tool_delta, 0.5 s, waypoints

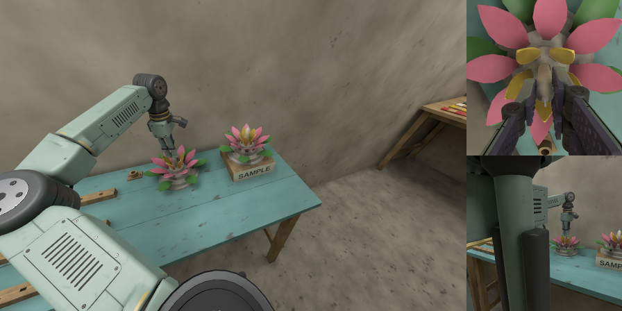R -242 391 476, 0 100 -1, 2 -1 -100, 15. Base. Camera 1349, 0 65 76, 100 0 0

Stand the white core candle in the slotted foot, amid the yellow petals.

R500500508500500500499 B500500500
